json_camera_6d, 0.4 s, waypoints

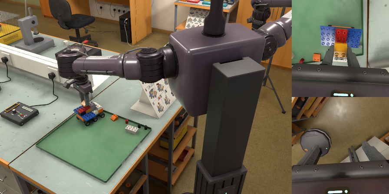R 579 -245 1496, 3 82 57, 95 -20 25, 110. L -319 25 1460, 2 82 57, -69 -40 60, 30. Base. Camera 970, -3 -82 -57
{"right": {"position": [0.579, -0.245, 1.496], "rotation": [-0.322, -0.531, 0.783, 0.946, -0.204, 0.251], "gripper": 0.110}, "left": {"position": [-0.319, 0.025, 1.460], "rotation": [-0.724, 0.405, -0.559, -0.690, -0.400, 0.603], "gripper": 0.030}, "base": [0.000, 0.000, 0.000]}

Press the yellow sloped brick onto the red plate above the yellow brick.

{"right": {"position": [0.579, -0.245, 1.495], "rotation": [-0.323, -0.533, 0.783, 0.946, -0.204, 0.251], "gripper": 0.110}, "left": {"position": [-0.319, 0.027, 1.461], "rotation": [-0.724, 0.406, -0.558, -0.690, -0.402, 0.602], "gripper": 0.000}, "base": [0.000, 0.000, -0.001]}
